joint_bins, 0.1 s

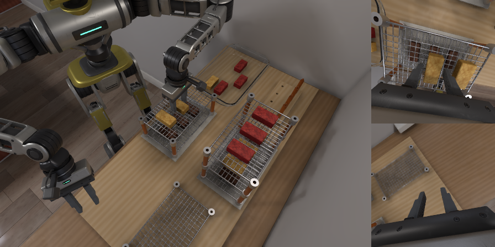R joints 111 49 -117 98 -104 59 59, 567 -255 187, 50 -4 -87, -8 -100 0, 36. L joints 95 43 -94 111 -86 88 86, 405 149 165, 0 -1 -100, 31 -95 1, 48. Torso joints 396. Base. Camera 840 -101 828, -44 28 -85, 56 83 -1

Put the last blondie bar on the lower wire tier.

128 128 128 128 128 128 128 83 133 132 132 129 134 134 117 112 128 128 128 128
